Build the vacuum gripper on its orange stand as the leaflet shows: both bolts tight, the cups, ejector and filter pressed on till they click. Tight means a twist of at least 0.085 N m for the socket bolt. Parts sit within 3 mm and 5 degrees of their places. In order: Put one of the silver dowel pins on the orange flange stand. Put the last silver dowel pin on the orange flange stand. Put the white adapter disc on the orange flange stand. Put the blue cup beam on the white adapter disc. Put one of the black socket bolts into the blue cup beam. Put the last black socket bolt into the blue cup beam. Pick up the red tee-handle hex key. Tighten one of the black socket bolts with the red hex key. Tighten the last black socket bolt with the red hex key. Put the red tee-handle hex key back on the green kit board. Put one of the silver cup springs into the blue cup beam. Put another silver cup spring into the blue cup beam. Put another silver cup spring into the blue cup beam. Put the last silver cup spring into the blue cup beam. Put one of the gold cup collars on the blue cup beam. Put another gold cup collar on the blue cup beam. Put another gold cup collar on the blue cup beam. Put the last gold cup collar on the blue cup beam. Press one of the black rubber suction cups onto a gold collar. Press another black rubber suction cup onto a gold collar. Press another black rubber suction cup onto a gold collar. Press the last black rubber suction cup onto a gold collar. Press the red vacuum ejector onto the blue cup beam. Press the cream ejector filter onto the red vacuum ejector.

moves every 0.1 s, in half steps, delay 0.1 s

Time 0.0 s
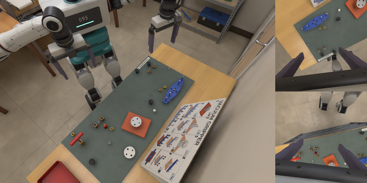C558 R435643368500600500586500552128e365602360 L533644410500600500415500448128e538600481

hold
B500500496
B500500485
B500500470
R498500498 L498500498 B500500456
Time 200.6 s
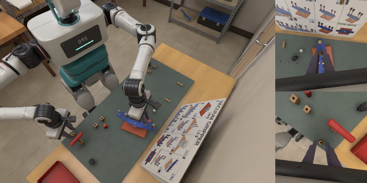C558 R414704312500600500487500401032e339630311 L512680322519598492462500407015e512619401

R500504500
hold
hold
hold
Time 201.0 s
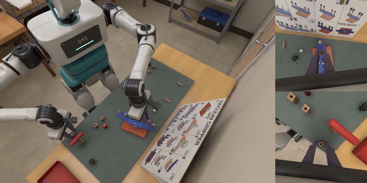C558 R414707312500600500487500401032e339630311 L513680322519598492462500407015e512619401

R498504500 L500504500
R498508500 L502508500
R498510500 L502510500
R500510500 L502510500
R500510500 L500510500
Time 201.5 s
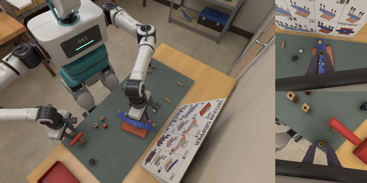C558 R414708312500600500487500401032e339631311 L513682322519598492462500407015e512620401

R500510500 L500510500
R500510500 L500510500
R500508500 L500510500
L500510500
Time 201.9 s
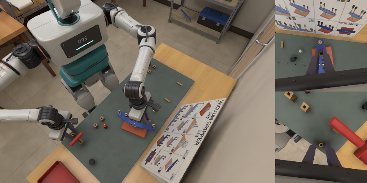C558 R414710312500600500487500401032e339631311 L513684322519598492462500407015e512621401

R500502500 L500510500
L500510500
L500510500
L500508500
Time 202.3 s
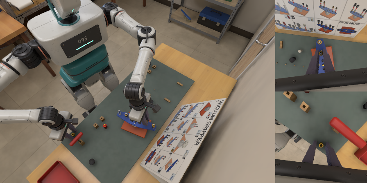C558 R414711312500600500487500401032e339631311 L513686322519598492462500407015e513622401

L500508500
L500508500
L500508500
hold
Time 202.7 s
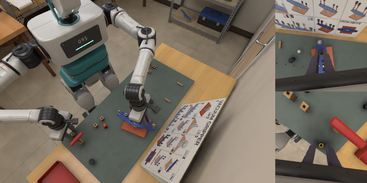C558 R414711312500600500487500401032e339631311 L513688322519598492462500407015e513623401

hold
R500500500500500500468 L500502500500500500514
hold
hold
hold
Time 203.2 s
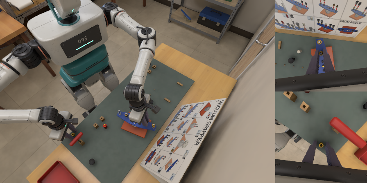C558 R414711312500600500487500401032e339631311 L513688322519598492462500407021e513623401

hold
hold
hold
hold
L500494500
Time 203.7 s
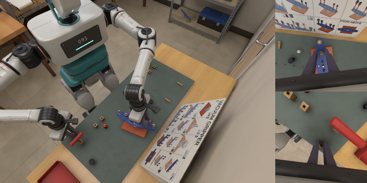C558 R414711312500600500487500401015e339631311 L513689322519598492462500407029e513623401

L500480500
R500496500 L499464506500498500500
R500480500 L496450528500490498500
R500458500 L495454552500480498500
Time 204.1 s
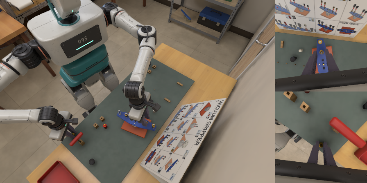C558 R414710312500600500487500401015e339631311 L512683323520598492463500407029e513621402

R505430503 L494480573499472496500
R518416508 L491508588501466496515
R549426518e552474476 L490518594501464496500e541494548
R576446528e586474464 L488520595501462496500e537494549
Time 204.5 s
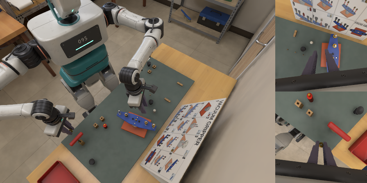C558 R417695313501600500487500401015e340628310 L511680339524597496485500401029e521617411

R591464533e601480465 L489522597502462498500
R596472536e609480474 L489522597502464498500
R598474538 L488520595503464497500
R598474538 L489520597503462495500
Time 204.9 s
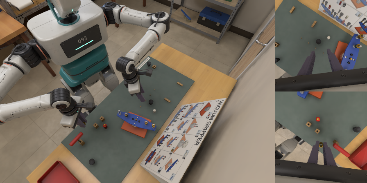C558 R437687321499600500487500401015e361623304 L508684360528596502512499401044e529617421

R598474536 L489520597503462495500e518498535
R598474536 L486520595503464497500e514482536
R598474536 L486520595503464497500e515484538
R598476536 L487520597503462497500e515498538
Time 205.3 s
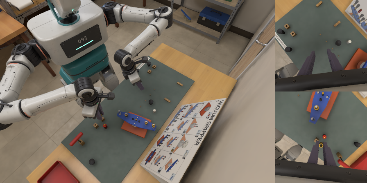C558 R458681329499600500487500401015e385619303 L506688381529595511538499408044e533615429

R596478536 L487520597505462497500
R583488531 L486518595505464497500
R549510518 L486518595503464497500
R518526506 L486520593503464497500
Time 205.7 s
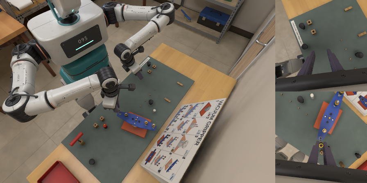C558 R477678336499600500487500401015e406617310 L503692402527594521562499422044e537616438

L485526589506466499500
R500504498 L488532574506472499500
L493534543504484499500
L497532515502494500500
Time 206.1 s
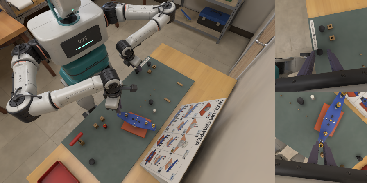C558 R478681336500600500487500401015e408618310 L500698419523593529578500438044e540620448

L500518500
hold
R500500500
hold
R500502500 L500500500
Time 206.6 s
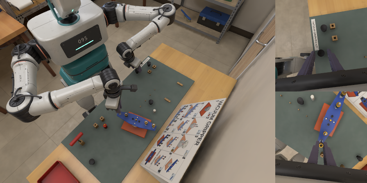C558 R478681336500600500487500401015e408618310 L500702420523593530579500439044e540623448

R498504500 L498504500
R498508500 L498508500
R498510500 L498510500
R500510500 L500510500
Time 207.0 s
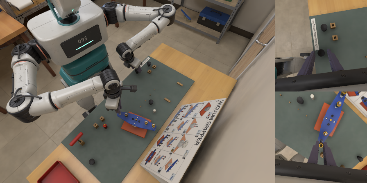C558 R478682336500600500487500401015e407619310 L500703420523593530579500439044e540623447

R500510500 L500510500e499496496
R500510500 L500510500e499496496
R500510500 L500510500e500504498
R500510500 L500510500
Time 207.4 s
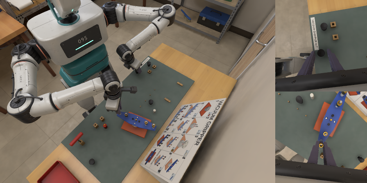C558 R478684336500600500487500401015e407620310 L500705420523593530579500439044e540623447

R500510500 L500510500
R500510500 L500510500
R500510500 L500508500
R500510500 L500506500
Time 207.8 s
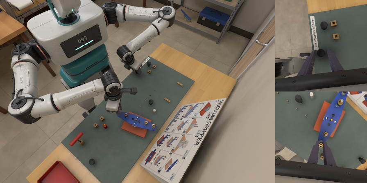C558 R478686336500600500487500401015e407621310 L500707420523593530579500439044e540625446

R500510500 L500504500
R500508500
R500508500
R500508500
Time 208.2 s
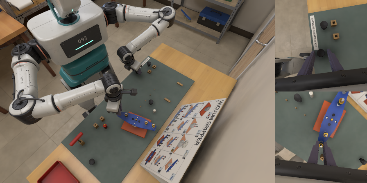C558 R478688336500600500487500401015e407622310 L500708420523593530579500439044e540625446

hold
hold
R500502500500500500514 L500500500500500500460
R500502500500500500513 L500500500500500500460
L500500500500500500460
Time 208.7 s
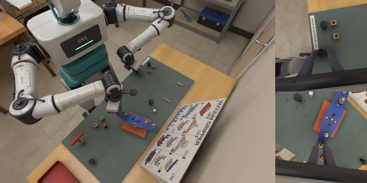C558 R478689336500600500487500401017e407622309 L500708420523593530579500439044e540625446

hold
hold
L500500500500500500490
R500496500 L500496500500500500490
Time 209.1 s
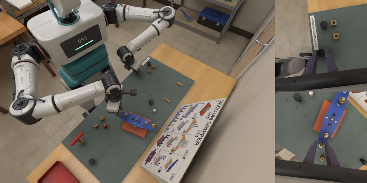C558 R478689336500600500487500401028e407622309 L500708420523593530579500439026e540625446

R500482500 L500482500500500500490
R499462496 L502464491
R493440487 L506444470500506500500
R483440469 L508438443500514500500
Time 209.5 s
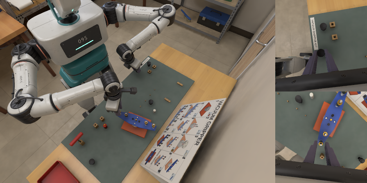C558 R478683336500600500487500401028e407620310 L500702419523593529579500438026e540623447

R469476441 L510452418502520500500
R458514419500500502516 L511468401502522500500e477472435
R452532412 L514474395500524500500e469456435
R452532412 L514474397498524500500e469460443
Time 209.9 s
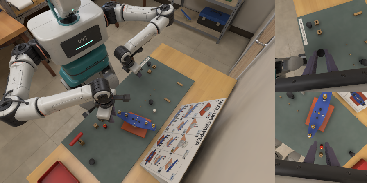C558 R470680322500600500487500401028e399618307 L502692400527593527569501427026e536617436

R454532414 L514474397498524498500
R454534414 L514476395498524498500
R454534414 L515476394498526500500
R452534414 L516474396498526500500
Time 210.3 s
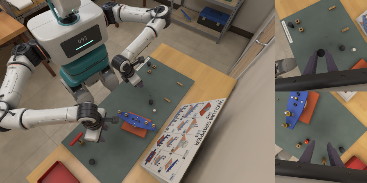C558 R460687303500600500487500401044e386623303 L505687377531593521554501416026e529611423

R454532414 L514474397498524498500
R455534416 L514474395498524498500
R458540421e473508500 L514474395498524498500
R465542436500502498500 L515476394498524498500
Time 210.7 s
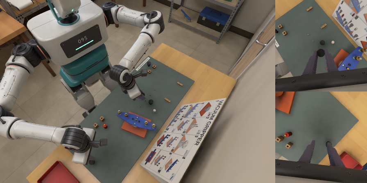C558 R450695284500600500487500401044e378627302 L508681354534593515538501408026e521610412

R482538463 L515476394498526498500
R493532489498500500500 L514476397498526500500
R500518500 L514480398498524498500
L513490411498520498500
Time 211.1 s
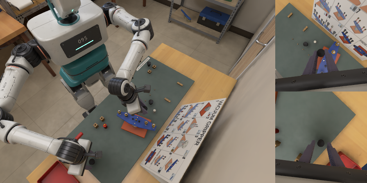C558 R446703278500600500487500401044e375629302 L511675332536593509521502402026e508611400

L508512445498514498500
L505526478
R502498500 L505518495
L502506498
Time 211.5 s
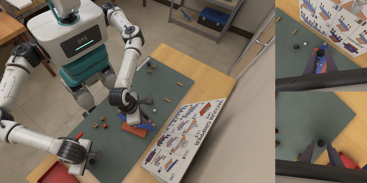C558 R446703278500600500487500401044e375629302 L512678322537593505513501401026e497615393

hold
hold
hold
R498504500 L500504502
R498508502 L502508502
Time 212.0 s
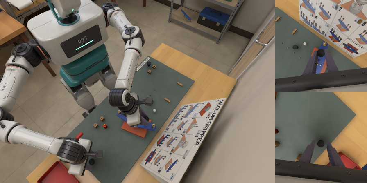C558 R446703278500600500487500401044e376629302 L512678322537593505513500401026e497615393

R498510502 L502510502
R500510500 L500512502
R500510498 L500512500
R500510500 L500510500
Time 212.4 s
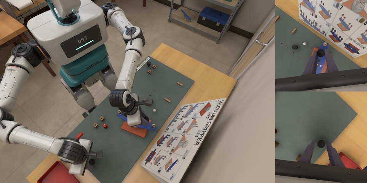C558 R446705278500600500487500401044e375630302 L513680322537593505513500401026e498616393

R500510500 L500510500
R500510500 L500510500
R500510500 L500510500
R500510500 L500510500
